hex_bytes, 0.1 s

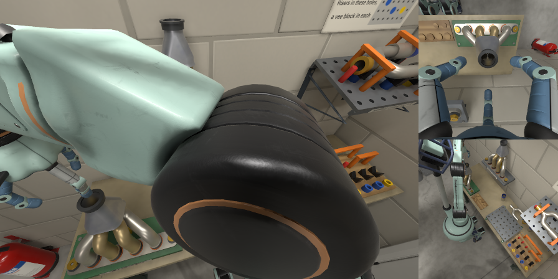R -310 302 165, -3 100 0, -96 -3 28, 88, tips 0 -52 146, 45 26 147, -45 26 147. Base. Head -14 45. Camera 1461, 0 70 71, 100 0 0

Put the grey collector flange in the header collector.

7FF8017E1800800800612800800800800800800800800800800800800800800
